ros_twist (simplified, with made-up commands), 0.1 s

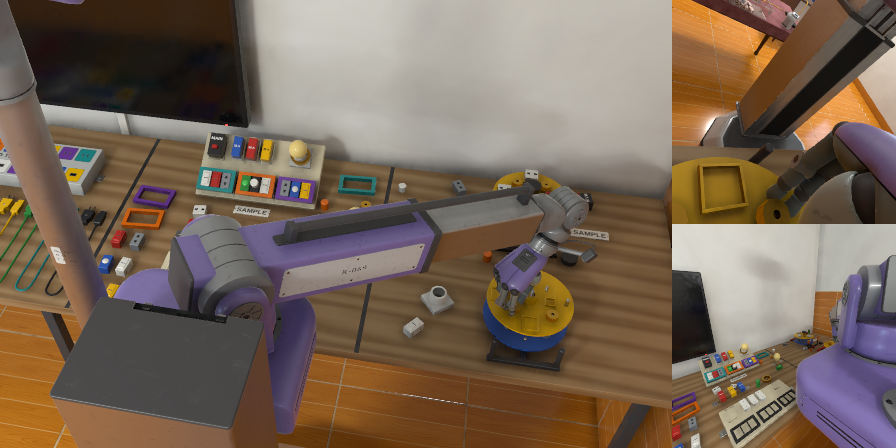R 366 -485 100, 0 0 -100, -75 66 -1, 18, tips 15 30 122, 24 63 122, 6 61 122, -7 28 64, -17 31 56. Base. Camera -623 -305 1312, 68 13 -72, 19 -98 0

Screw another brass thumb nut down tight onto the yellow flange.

twist: {linear: {x: 0.000, y: 0.000, z: 0.000}, angular: {x: -0.01, y: 0.00, z: 0.35}}
gripper: {position: 0.018}
thumb: {thumb_x: 0.000, thumb_y: 0.000, thumb_z: 0.000}
index: {index_x: 0.000, index_y: 0.000, index_z: 0.000}
middle: {middle_x: 0.000, middle_y: 0.000, middle_z: 0.000}
ring: {ring_x: 0.000, ring_y: 0.000, ring_z: 0.000}
little: {little_x: 0.000, little_y: 0.000, little_z: 0.000}
cmd_vel: {linear: {x: 0.000, y: 0.000}, angular: {z: 0.00}}
